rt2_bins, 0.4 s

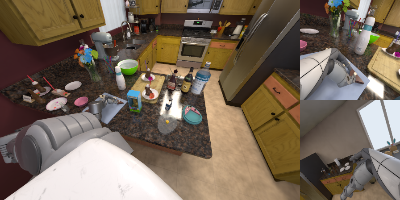R 442 -393 668, 89 20 -42, 27 -95 13, 104, tips 9 -10 133, 25 112 135, 7 113 135, -11 113 131. L 353 707 57, 72 -13 -68, -17 -98 0, 10, tips 15 -32 134, 17 -69 135, 7 -47 80, -11 -43 71. Base. Head 43 45. Camera 110 56 701, 51 48 -71, 69 -73 0

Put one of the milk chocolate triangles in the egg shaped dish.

0 128 128 128 128 128 128 0 128 128 128 128 128 128 128 128 128 128 128 128 145 131 116 128 128 128 230 128 128 128 128 128 128 128 128 128 128 128 128 128 128 128 128 128
